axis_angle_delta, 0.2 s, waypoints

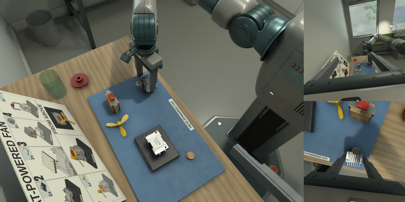R 346 -435 42, -1 0 -100, -6 -100 0, 72. L 572 -33 395, -11 -99 -13, -99 11 1, 128. Camera 675 -38 724, -35 -39 -85, -75 67 0

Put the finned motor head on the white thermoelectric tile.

right position: 0.0 0.0 -0.1; rotation: 0.84 -0.54 -0.01 0.3
left position: 0.0 0.0 0.0; rotation: -0.64 -0.77 -0.03 0.1
